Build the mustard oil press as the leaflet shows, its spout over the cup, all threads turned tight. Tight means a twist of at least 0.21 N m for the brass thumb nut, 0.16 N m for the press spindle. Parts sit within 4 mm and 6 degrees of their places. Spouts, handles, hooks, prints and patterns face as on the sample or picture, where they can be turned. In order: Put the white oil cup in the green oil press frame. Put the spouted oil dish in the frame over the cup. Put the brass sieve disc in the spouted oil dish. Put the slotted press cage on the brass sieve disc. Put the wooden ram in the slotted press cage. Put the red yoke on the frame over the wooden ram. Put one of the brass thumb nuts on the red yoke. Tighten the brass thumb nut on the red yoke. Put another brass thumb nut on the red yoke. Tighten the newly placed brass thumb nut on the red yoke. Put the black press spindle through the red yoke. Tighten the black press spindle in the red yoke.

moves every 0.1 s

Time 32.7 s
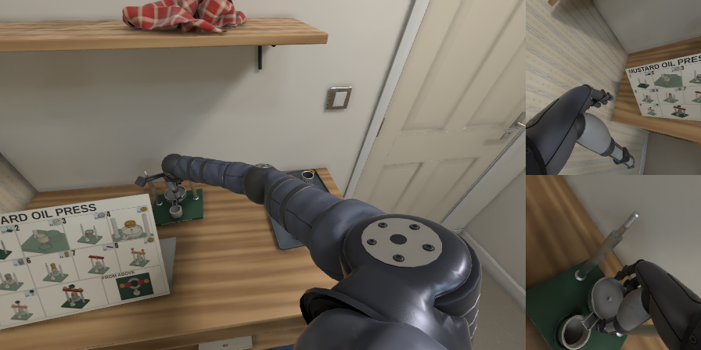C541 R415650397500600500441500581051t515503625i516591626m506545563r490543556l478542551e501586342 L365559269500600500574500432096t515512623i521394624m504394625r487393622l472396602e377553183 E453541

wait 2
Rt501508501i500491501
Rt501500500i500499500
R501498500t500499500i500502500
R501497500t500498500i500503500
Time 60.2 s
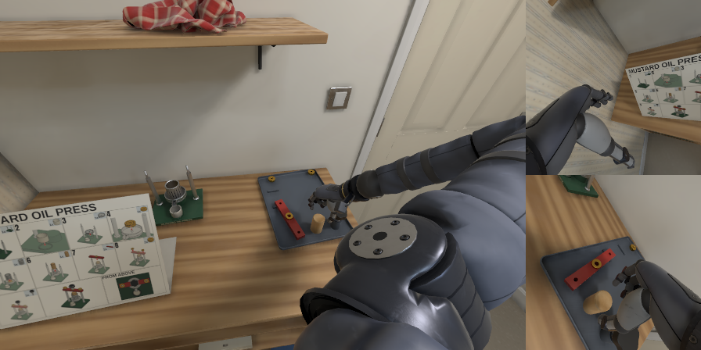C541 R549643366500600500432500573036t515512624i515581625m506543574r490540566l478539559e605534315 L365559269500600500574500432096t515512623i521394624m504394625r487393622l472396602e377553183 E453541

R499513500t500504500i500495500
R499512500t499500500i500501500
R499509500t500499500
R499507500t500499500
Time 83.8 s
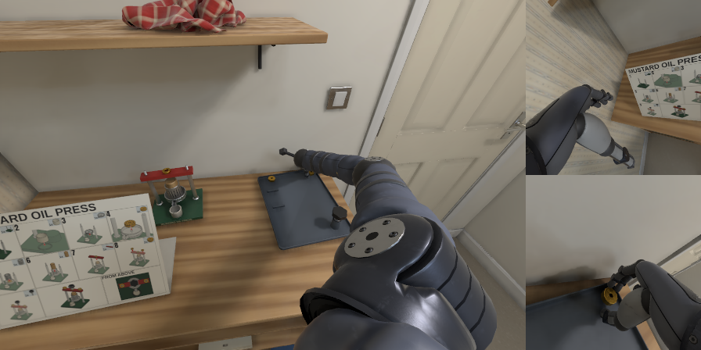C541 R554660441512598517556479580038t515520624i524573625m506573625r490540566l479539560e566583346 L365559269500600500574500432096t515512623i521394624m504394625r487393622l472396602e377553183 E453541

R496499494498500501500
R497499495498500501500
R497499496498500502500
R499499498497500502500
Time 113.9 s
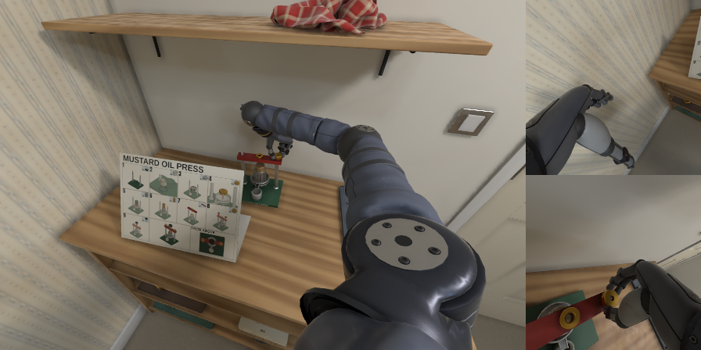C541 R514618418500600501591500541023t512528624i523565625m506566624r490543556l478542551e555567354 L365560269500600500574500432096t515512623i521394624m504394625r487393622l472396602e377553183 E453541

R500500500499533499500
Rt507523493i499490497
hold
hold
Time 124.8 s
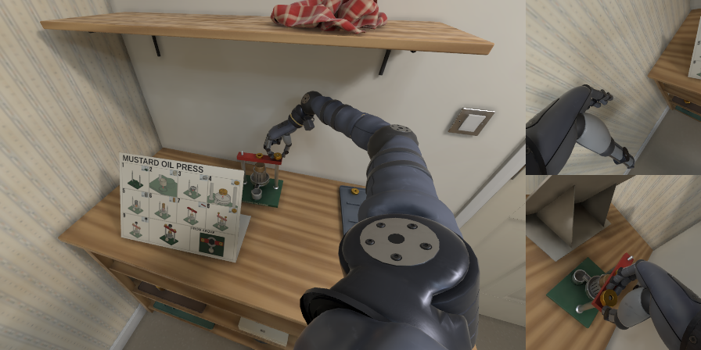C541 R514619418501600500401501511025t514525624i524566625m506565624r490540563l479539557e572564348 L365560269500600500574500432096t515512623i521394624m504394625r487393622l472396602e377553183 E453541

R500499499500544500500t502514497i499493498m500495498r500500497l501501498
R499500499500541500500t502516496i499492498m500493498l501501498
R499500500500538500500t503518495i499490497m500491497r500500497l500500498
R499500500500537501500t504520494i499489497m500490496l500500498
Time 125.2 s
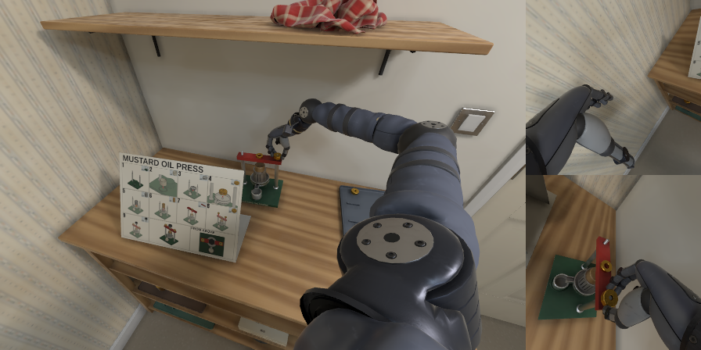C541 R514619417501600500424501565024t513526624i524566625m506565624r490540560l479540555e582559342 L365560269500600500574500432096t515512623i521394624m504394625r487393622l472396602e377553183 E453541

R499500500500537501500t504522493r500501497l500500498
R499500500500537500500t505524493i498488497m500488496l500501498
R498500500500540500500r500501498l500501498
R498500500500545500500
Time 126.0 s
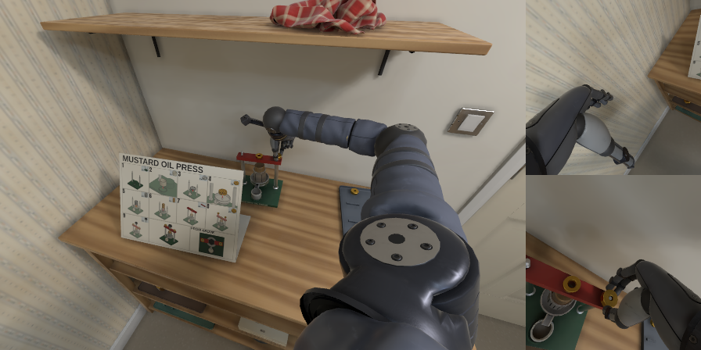C541 R514619417500600500542500591023t513526624i524565625m506564625r490542556l478542551e570564349 L365560269500600500574500432096t515512623i521394624m504394625r487393622l472396602e377553183 E453541

R498500501499558499500t506519495i498491497m500491497
R498500500499558499500e443511515
R498500500499553499500t506521494i498490497
R498500500499533499500
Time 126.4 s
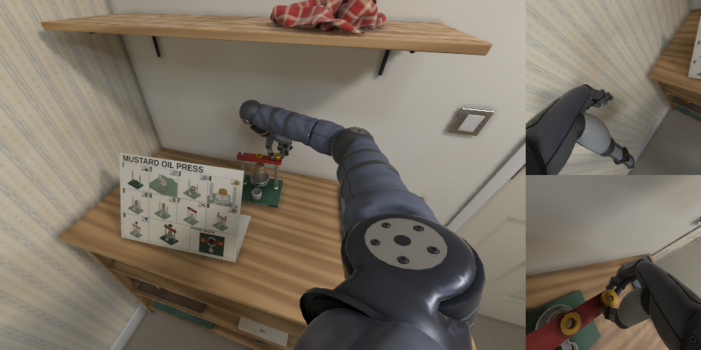C541 R514619418500600500595500532023t513526624i523565625m506564625r490543556l478542551e549569355 L365560269500600500574500432096t515512623i521394624m504394625r487393622l472396602e377553183 E453541

hold
hold
R500500500500500500500
hold
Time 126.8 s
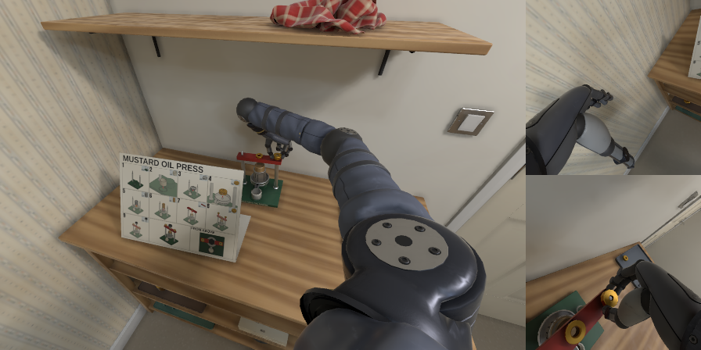C540 R514619417501600501598499522023t514526624i523565625m506564625r490543556l478542551e546570355 L365559269500600500574500432096t515512623i521394624m504394625r487393622l472396602e377553183 E453541

hold
R500500501
hold
Rt503511498i499494499m500494498
R499500501499499501500t500501500i500499500m500499500
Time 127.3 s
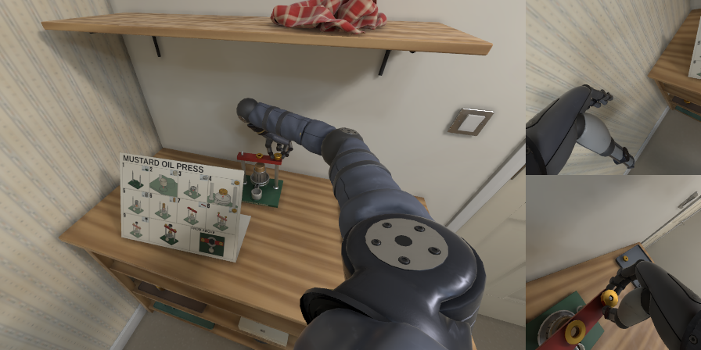C540 R514619417501600501598499522024t513526624i523565625m506564625r490543556l478542551e546570355 L365560269500600500574500432096t515512623i521394624m504394625r487393622l472396602e377553183 E453541

R498500501499497501500t500499500i500501500m500501500
R498500501499493500500t500498500i500503500m500503500
R498501500499482500500t501497500i500504500m500504500
R499501500499465500500t501495500i500505500m500506500r500499502l500499501
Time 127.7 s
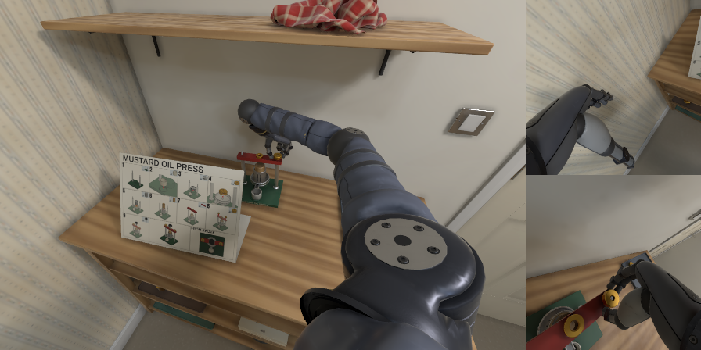C541 R514619417500600501591500541032t514523624i523569626m506569626r490543556l478542551e550569354 L365560269500600500574500432096t515512623i521394624m504394625r487393622l472396602e377553183 E453541

R501500500499453500500t501497500m500505499r500498504l500498504
R502499499499449500500m501504499r500499503l500499503
R501499498499448500500t501500500i500501500m501501500r500499506l501499505
R500500499499448500500
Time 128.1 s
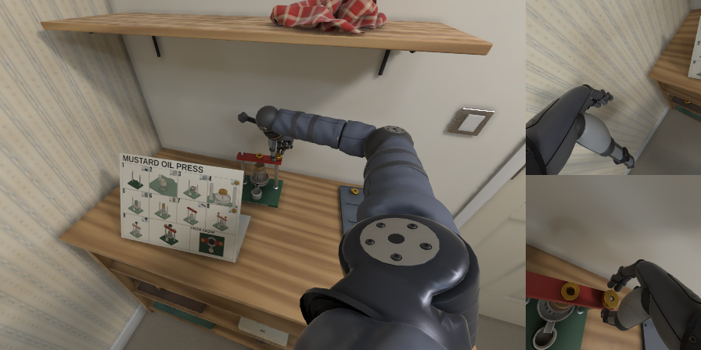C541 R514619417501600500539500592038t514521624i523572626m507574625r490541562l478540556e568566350 L365560269500600500574500432096t515512623i521394624m504394625r487393622l472396602e377553183 E453541

R500500500499448501500l500500503
R500500500500448501500r500500502l500500502
R500499500500450501500r500500502l500500502
R501499500500455501500
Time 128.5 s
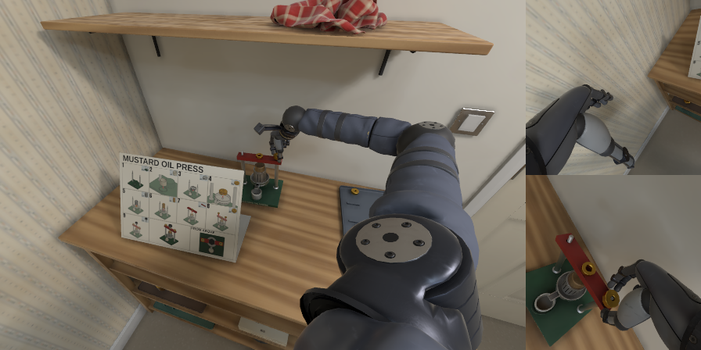C541 R514619417501600500474501597037t515521624i523572626m507573625r490541565l478540558e582560343 L365560269500600500574500432096t515512623i521394624m504394625r487393622l472396602e377553183 E453541

R501499501500460501500
R500500502500463501500l501499501
R500499502500464501500r500499501
R500500501500463501500
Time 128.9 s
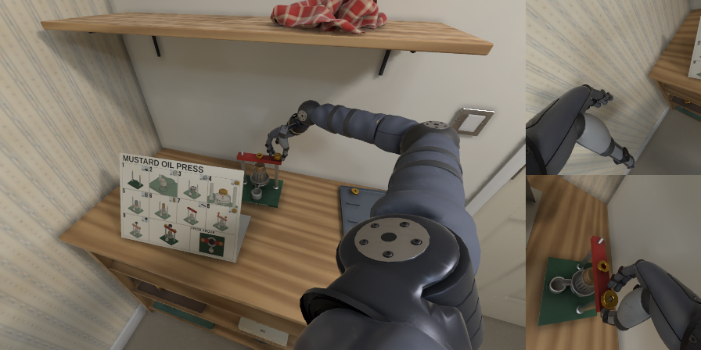C541 R514618417500600500423500563037t515521624i523572626m507573625r490540566l479539560e583559342 L365560269500600500574500432096t515512623i521394624m504394625r487393622l472396602e377553183 E453541

R500500500500461500500e485506510
R500500499500458500500
R499498500500456500500
R499501500499454500500
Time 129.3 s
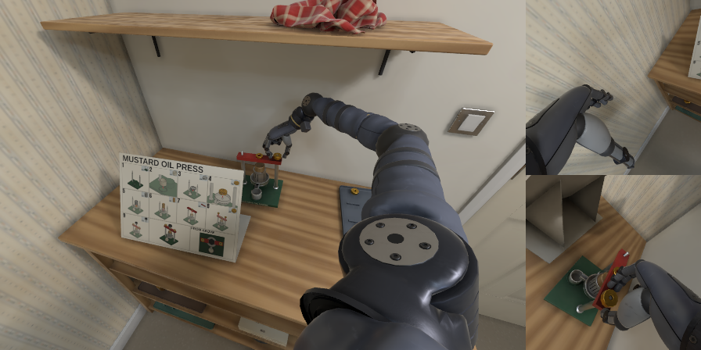C541 R514619417501600500401501516037t515521624i523572626m507573625r490540566l479539560e573563347 L365560269500600500574500432096t515512623i521394624m504394625r487393622l472396602e377553183 E453541

R499500500500458500500
R499500499500475500500
hold
hold
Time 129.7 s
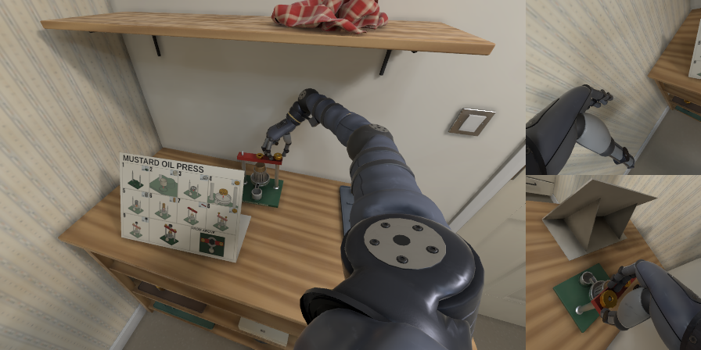C541 R514619417500600500403500477037t515521624i523572626m507573625r490540566l479539560e560566352 L365560269500600500574500432096t515512623i521394624m504394625r487393622l472396602e378553183 E453541

hold
hold
hold
R499501501
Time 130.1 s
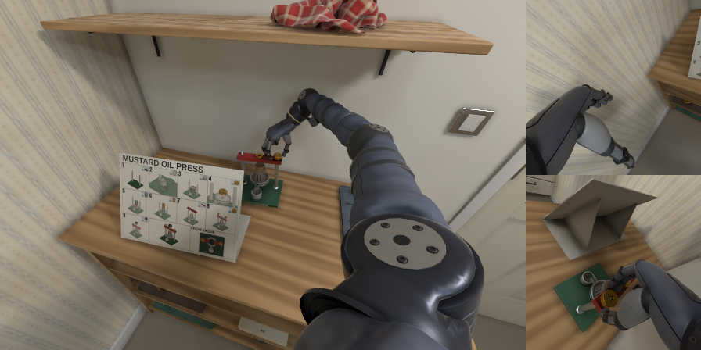C541 R514619417500600500403500477037t515521624i523572626m507573625r490540566l479539560e560566352 L365560269500600500574500432096t515512623i521394624m504394625r487393622l472396602e377553183 E453541

hold
hold
Rt500502500i500498500m500498500
Rt500505500i500495500m500495500
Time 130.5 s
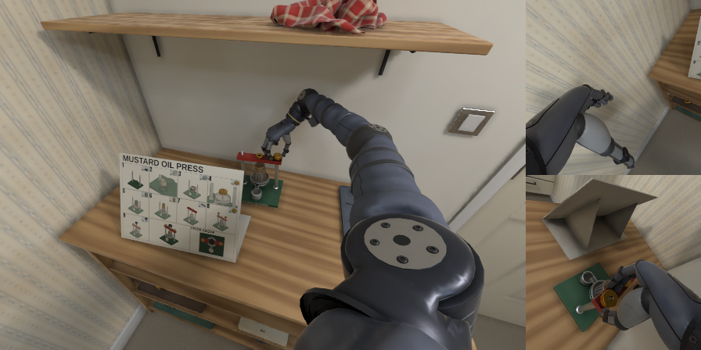C541 R514619418500600500403500477037t515521624i523572626m507573625r490540566l479539560e559566353 L365560269500600500574500432096t515512623i521394624m504394625r487393622l472396602e377553183 E453541

R500500500500501500500i500495500m500495500
Rt500504500i500495500m500494500
R500499499500502500500t500502500i500499500m500499500
R500499499500505500500t501510498i500496499m499496498r500501498l500501498
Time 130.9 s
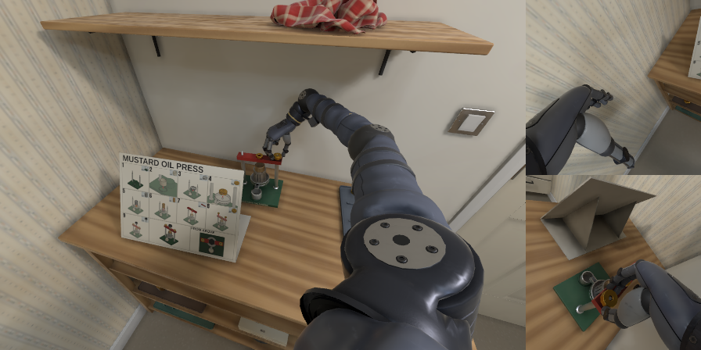C541 R514619417501600500402500480028t515524625i523567626m507567625r490540566l479539560e560566352 L365560269500600500574500432096t515512623i521394624m504394625r487393622l472396602e377553183 E453541

R500500499500513500500t502517495i499492497m499494497r500500497l500500497
R500500500500522500500t502513496i499494498m500496498
R500499500500533500500t502514496i499493498m500496498r500500497l501500497
R500499500501542500500t502515496m500495498r500500497
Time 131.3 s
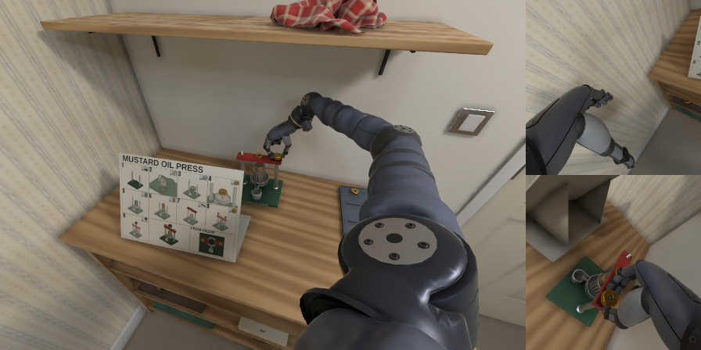C541 R514619417501600500402501518024t514526624i524566625m506565624r491540562l479539556e571564348 L365560269500600500574500432096t515512623i521394624m504394625r487393622l472396602e377553183 E453541

R500499500501544500500t502517496i499491498m500494499l501501498
R500499500500540501500t502518496r500500497l500500498
R499500500500538501500t503519495i498489498m500492498l500500498
R499500500500537500500t503520494i498489497m500492497r499500497l500500498
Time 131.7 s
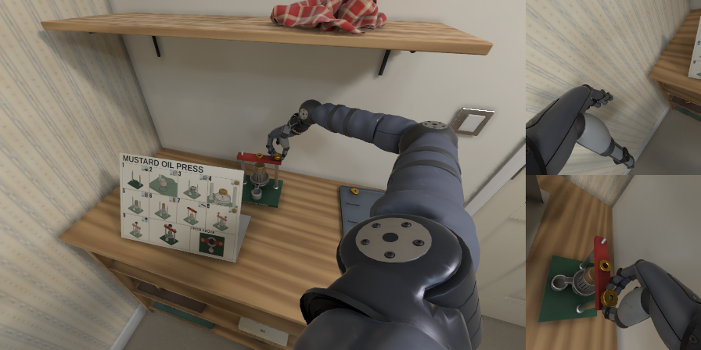C541 R514619417501600500428501569024t514527624i524566625m506565625r491540559l479539553e582559342 L365560269500600500574500432096t515512623i521394624m504394625r487393622l472396602e377553183 E453541

R499500500500537500500t504523493i498487496m499490496r499501498l500501498
R499500500500537500500t504525492m499489496
R499500500500540500500t505524492m500490496r500501499l500501499
R499500500500545500500r500501499l500501499
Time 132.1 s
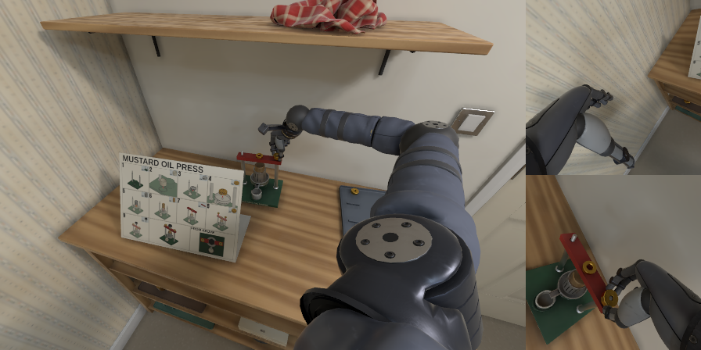C541 R514619417500600500475500597023t514527624i524565625m506564625r490541557l479541552e582559342 L365560269500600500574500432096t515512623i521394624m504394625r487393622l472396602e377553183 E453541

R499500500500549500500t505523493e478508514
R498500500500554500500
R498500501500557499500t504521494i498489497m499491497r500501499
R498500501500558499500t504520494i498490497m499492497
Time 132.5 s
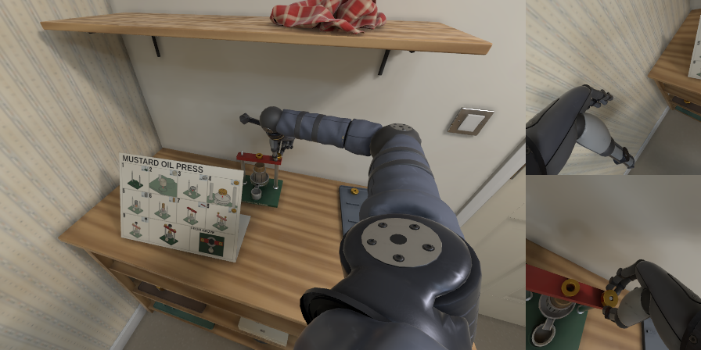C541 R514619418500600500550500587023t513526624i524565625m506564625r490542556l478541551e571564349 L365559269500600500574500432096t515512623i521394624m504394625r487393622l472396602e377553183 E453541

R499500500499558499500t505519495m500493498r500501499
R499500500499558499500t505518496i499492498r500501499l500501500
R499500500499553499500t505517496m500494498
R498500500499533499500t506516496
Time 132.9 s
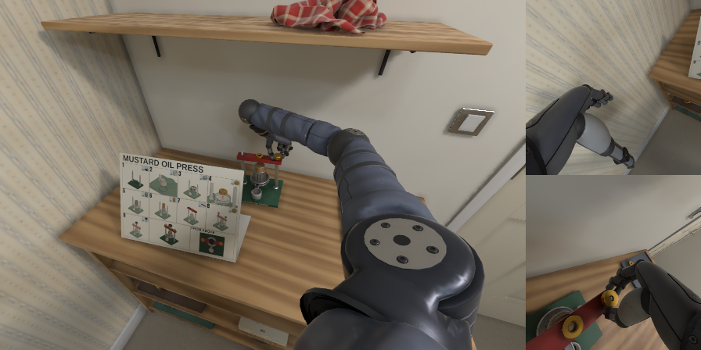C541 R514619418500600501594500534024t513526624i524565625m506565625r490543556l478542551e550570355 L365560269500600500574500432096t515512623i521394624m504394625r487393622l472396602e377553183 E453541

Rt506515496i499493498
R499500500t506513497m500494498
Rt506512497
R500500501500500500500
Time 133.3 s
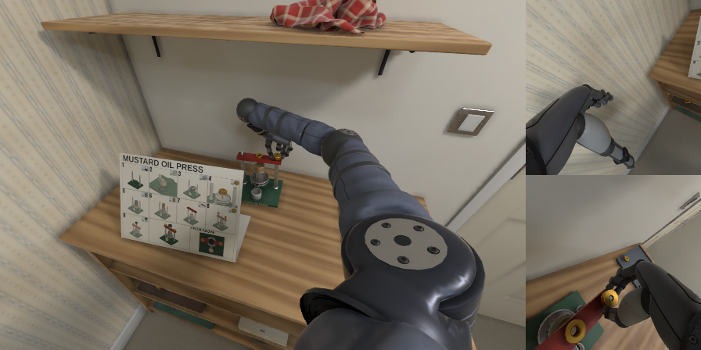C541 R514619418501600501597499524024t514527624i524565626m506565625r490543556l478542551e546570355 L365559269500600500574500432096t515512623i521394624m504394625r487393622l472396602e377553183 E453541

hold
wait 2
Rt505510497i499494498m500496498
R499500500499498501500t502504499i499498499m500498499
R499500500498494501500t500499500i500501500m500501500
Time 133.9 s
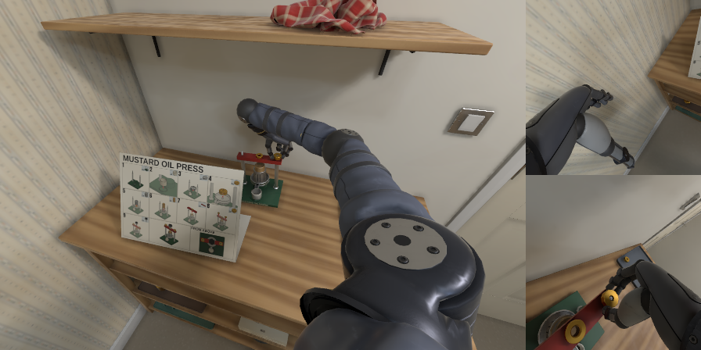C541 R514619418500600501597499525025t514526624i524565625m506565625r490543556l478542551e547570355 L365560269500600500574500432096t515512623i521394624m504394625r487393622l472396602e377553183 E453541

R499500500498487500500t500498500i500502500m500502500
R499500500499472500500t500497500i500503500m500503500
R499500500499458500500t500496500i500504500m500504500
R500500499499450500500t501496500i500505500m500505500r500499502l500500502
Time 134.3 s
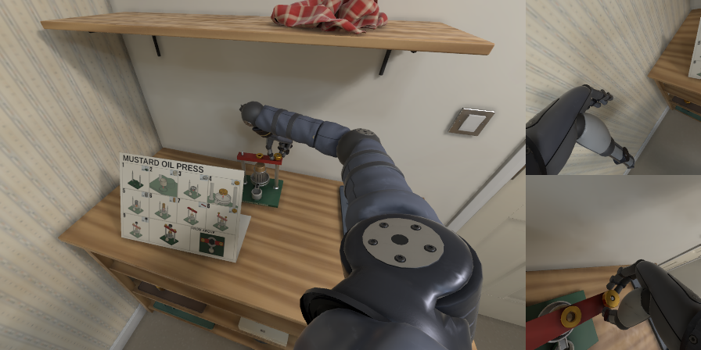C541 R514619418500600500581500559032t513523624i524569625m506569625r490543556l478542551e557569353 L365560269500600500574500432096t515512623i521394624m504394625r487393622l472396602e377553183 E453541

R501500499500449500500t501498500r500498506l501498505
R501500499500449501500m501502500r500499504l501496505
R501500500499448501500t501500500r500499507l501498505
R501500500499448500500l500500503
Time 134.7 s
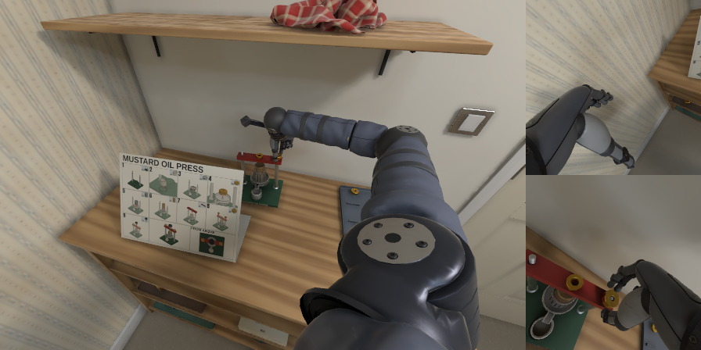C541 R514619417501600500518500598037t514521624i524573625m506573625r490541562l479539557e575563346 L365560269500600500574500432096t515512623i521394624m504394625r487393622l472396602e377553183 E453541

R500499500500450501500r500499504l500500503
R500499500500455501500
R501499501500460501500r500500501
R501499501500463501500
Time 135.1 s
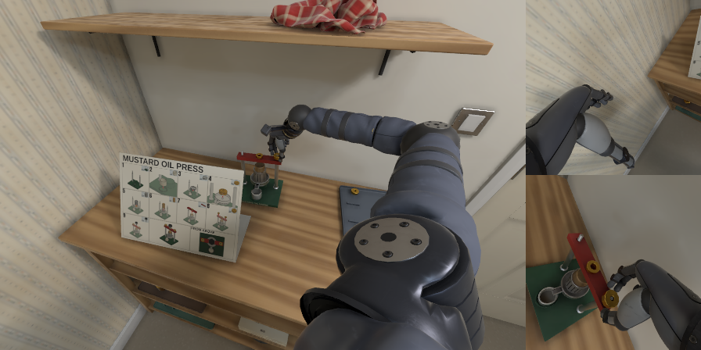C541 R514619417501600500453501588037t515520624i524573625m507573625r490540566l478539559e583559342 L365560269500600500574500432096t515512623i521394624m504394625r487393622l472396602e377553183 E453541

R501500501500464501500
R501500501500463500500
R500500501500461500500
R499500500500459500500e480510512
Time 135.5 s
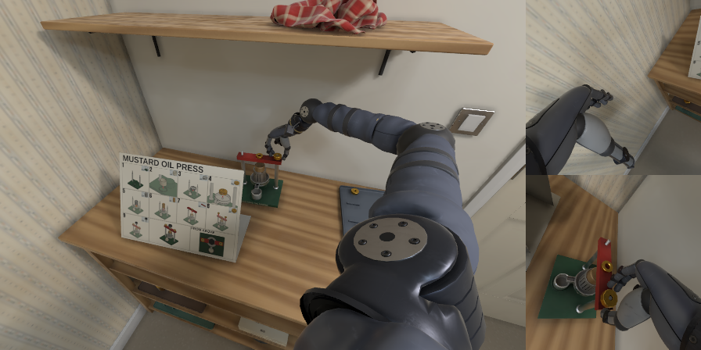C541 R514619417501600500418501557037t515520624i524573625m507573625r490540566l478539559e581561343 L365560269500600500574500432096t515512623i521394624m504394625r487393622l472396602e377553183 E453541

R499500500500457500500
R499499500500454500500
R499500499500454500500
R499500499500469500500
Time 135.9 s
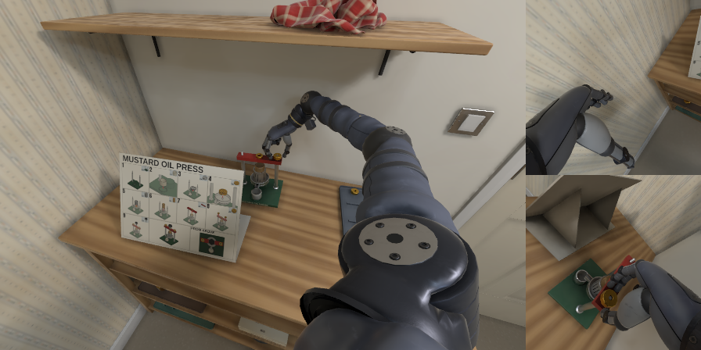C541 R514619418500600500401500489037t515521624i524573625m507573625r490540566l479539560e565566351 L365560269500600500574500432096t515512623i521394624m504394625r487393622l472396602e377553183 E453541

R500500499499487500500
hold
hold
hold
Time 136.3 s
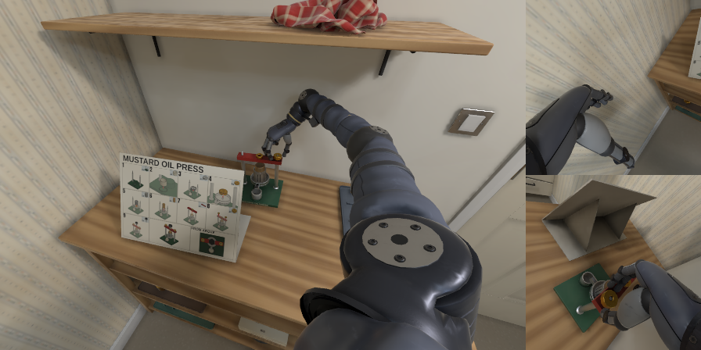C541 R514619417500600499403500478037t515521624i524573625m507573625r490540566l479539560e560567352 L365560269500600500574500432096t515512623i521394624m504394625r487393622l472396602e377553183 E453541

hold
Rt500505500i500495500m500495500
R499500500501501500500
Ri500495500m500495500
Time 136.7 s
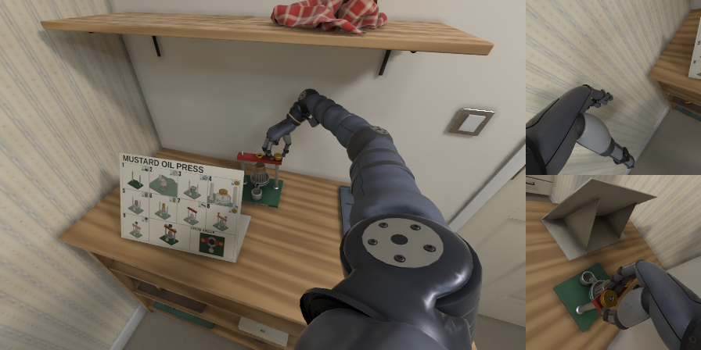C541 R514619417500600500402500478031t515523624i524569625m507569625r490540566l478539560e561567352 L365560269500600500574500432096t515512623i521394624m504394625r487393622l472396602e377553183 E453541

R501499499500501500500t500499500
R500500500500502500500t501506499i499498499m500498499r500500499l500500499
R500500500500505500500t502517496i499492498m499493497r500500497l501501498
R500500500500513500500t502523494i499490497m499490496l501500497
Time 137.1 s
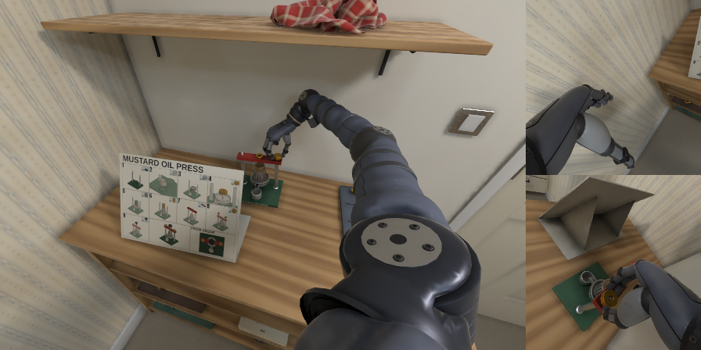C541 R514619417500600500402500482026t515526624i524566625m506566624r490540565l479539559e562567352 L365560269500600500574500432096t515512623i521394624m504394625r487393622l472396602e377553183 E453541

R500500500500521500500t502521494i499490497r500500497l501501497
R500499500500533500500t502522493i498489497m500491497r500500497e537486485
R500500500500542500500r500500497l500500498
R500500500500544500500t502522493r500500497l500500498
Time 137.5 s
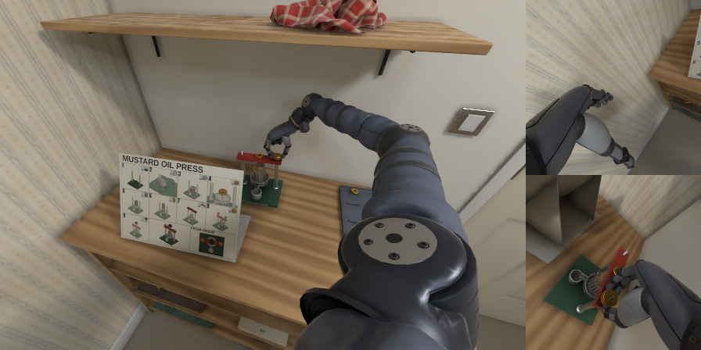C541 R514619417501600500402501518024t515527624i524566625m506565624r490540561l479540556e576562346 L365560269500600500574500432096t515512623i521394624m504394625r487393622l472396602e377553183 E453541

R499500500500541500500t502523492i498487496m500490496r500500497l500500498
R499500500501538500500l500501498
R499500500501537501500t503524492r499501498l500501498
R499500500500537501500t504524492l500501498
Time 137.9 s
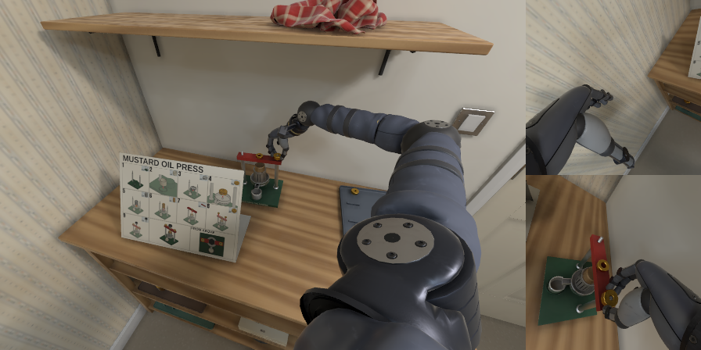C541 R514619417501600500433500574023t513527624i524565625m506565624r490540558l479541553e583558342 L365560269500600500574500432096t515512623i521394624m504394625r487393622l472396602e377553183 E453541

R499500500499537500500
R499500500500540500500m499489496r500501499l500501499
R499500501500545500500
R499500501500550500500
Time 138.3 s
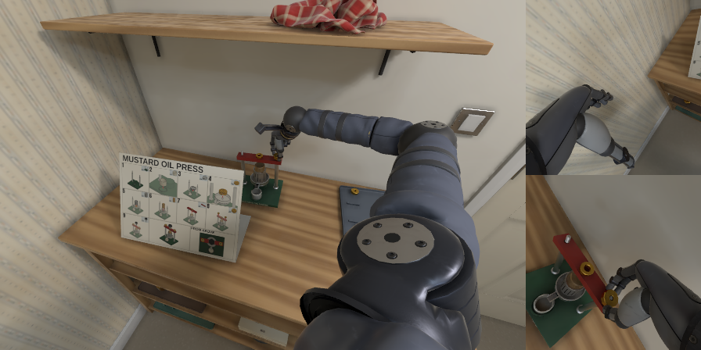C541 R514619417500600500485500599023t514527624i524565625m506565624r490542557l478542551e581560343 L365560269500600500574500432096t515512623i521394624m504394625r487393622l472396602e377553183 E453541

R499500501500554500500t505524492r500502499
R499500501500556499500e458516520
R499500501500558499500
R499500501500558499500
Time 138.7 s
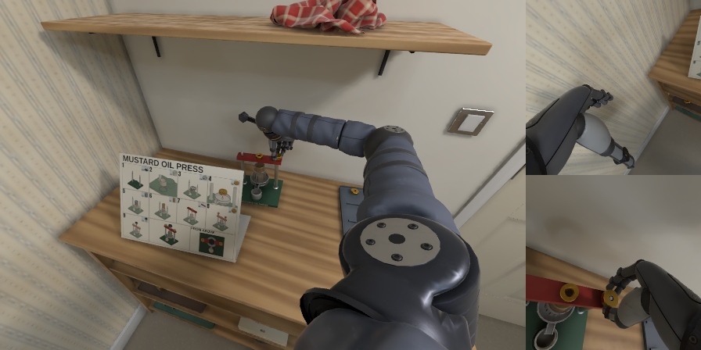C541 R514619417500600500551500586023t514527624i524565625m506565624r490543556l478542551e565566351 L365560269500600500574500432096t515512623i521394624m504394625r487393622l472396602e377553183 E453541

R499500500499558500500
R499500500499553500500
R499500500499533499500
hold
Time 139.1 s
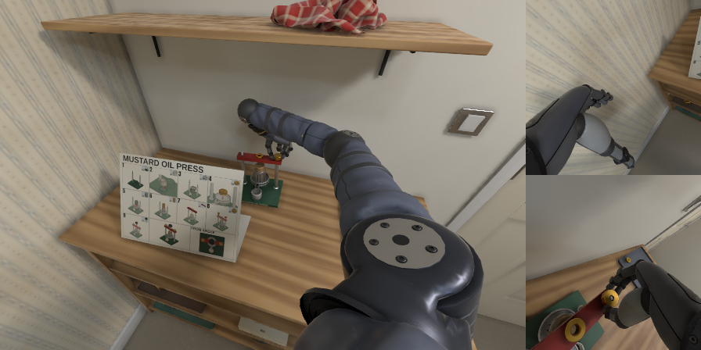C541 R514619417500600501597500524023t513527624i524565625m506565625r490543556l478542551e547571355 L365560269500600500574500432096t515512623i521394624m504394625r487393622l472396602e377553183 E453541

Rt505523493i498489497m500490496
R499500500499501500500
R499500500
hold
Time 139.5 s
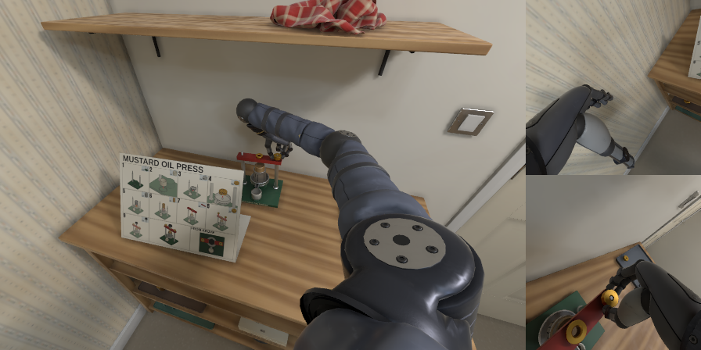C541 R514619418501600501598499522023t514527624i524566625m506565625r490543556l478542551e545571355 L365560269500600500574500432096t515512623i521394624m504394625r487393622l472396602e377553183 E453541

R500500501500500500500t505521493
hold
hold
hold
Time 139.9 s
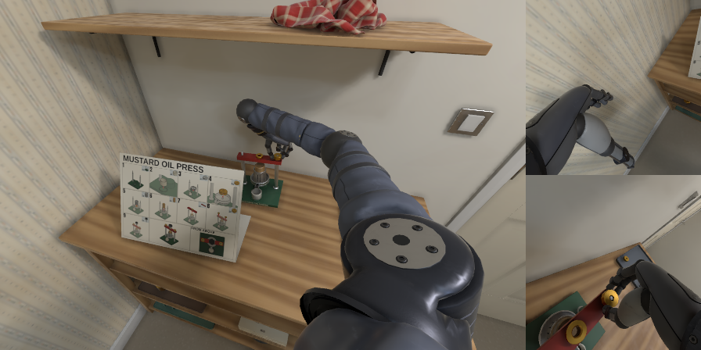C540 R514619418501600502597499522023t514527624i524565625m505565625r490543556l478542551e546571355 L365560269500600500574500432096t515512623i521394624m504394625r487393622l472396602e377553183 E453541

R499500500498499500500t504517495i499491497m500492497
R499500500498498501500t502507499i499497499m500497499
R500500500498494501500t500499500i500501500m500501500
R500500500499488500500t500498500i500502500m500502500
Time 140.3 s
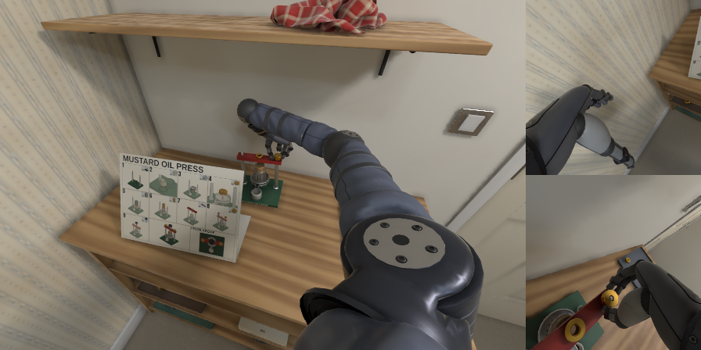C541 R514619417500600501596500526026t514526624i523567625m505566625r490543556l478542551e547571355 L365560269500600500574500432096t515512623i521394624m504394625r487393622l472396602e377553183 E453541

R500500500499472500500t500497500i500503500m500503500
R500500500499456500500t500496500i500504500m500504500
R501500499499447500500i500504500m500505500r500499502l500500502
R501500499499446500500t501497500i500503500m501504500r500498506l501498505
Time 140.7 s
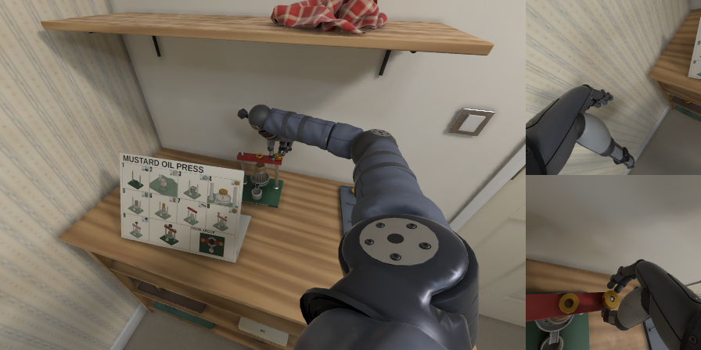C541 R514619418501600500560499580035t514521624i524571625m505572625r490543557l478542552e562569351 L365560269500600500574500432096t515512623i521394624m504394625r487393622l472396602e377553183 E453541

R500500499499446501500t501499500m501502500r500498504l500499503
R500500499499446501500r500497504l501498505
R500500500500448501500r500498504
R500499500500451501500l501499504
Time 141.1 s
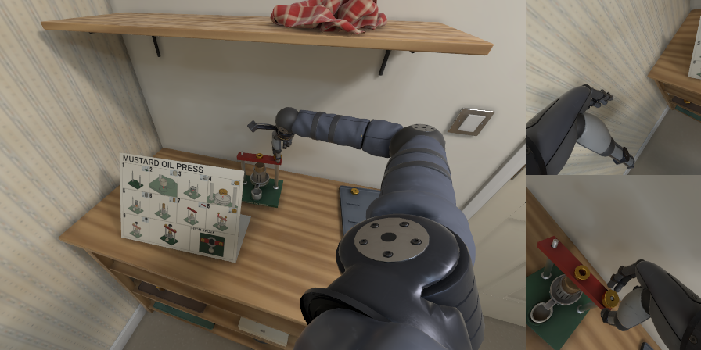C541 R514619417501600500496500600037t515521624i524572625m506573625r490539563l479539557e579562344 L365560269500600500574500432096t515512623i521394624m504394625r487393622l472396602e377553183 E453541

R501499500500455501500l500500502
R501499501500460501500r500501502
R501500502500462501500
R500500502500463501500
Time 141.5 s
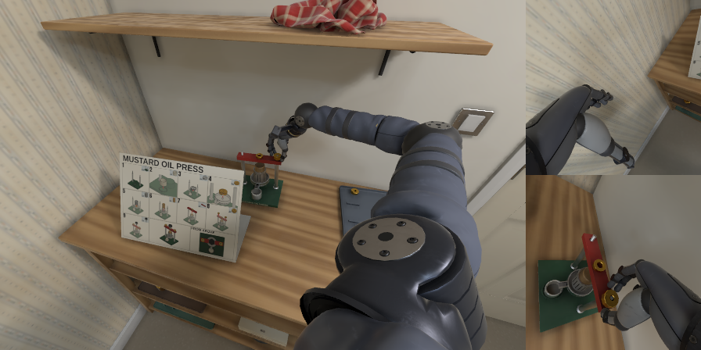C541 R514619417501600500439501579037t515521624i524572625m506573625r490540565l479539559e584559342 L365560269500600500574500432096t515512623i521394624m504394625r487393622l472396602e377553183 E453541

R500499501500463500500
R500499500500462500500
R500500500500459500500e478509514
R499500500500456500500
